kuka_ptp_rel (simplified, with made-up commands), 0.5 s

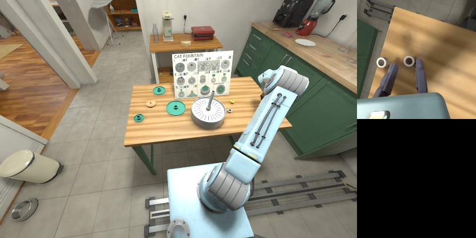R joints 45 56 9 67 -69 91 -80, 462 -480 919, -49 -30 -82, -52 86 0, 40. Torso joints 511. Base. Camera 14 175 1491, 60 -7 -80, -12 -99 0

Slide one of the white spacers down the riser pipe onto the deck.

PTP_REL {A1 -0.09, A2 2.04, A3 -0.53, A4 -1.37, A5 0.13, A6 -0.40, A7 1.09}
